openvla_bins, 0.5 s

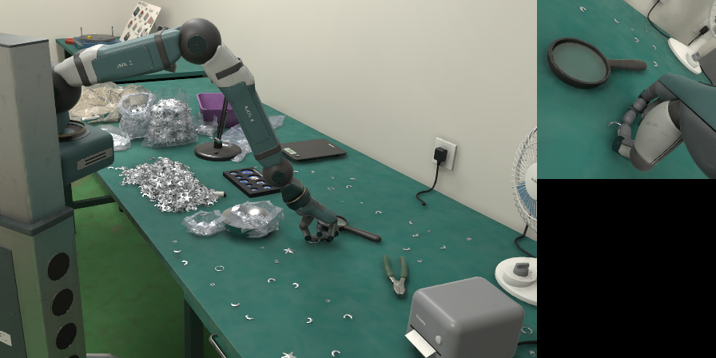R 132 166 1482, -2 89 45, 100 5 -4, 0, tips 18 37 105, 19 54 107, 6 44 65. Base. Camera 715, 5 -92 -39

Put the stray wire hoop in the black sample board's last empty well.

129 128 127 128 128 129 0 128 132 128 128 125 128 128 128 135 128 128 128
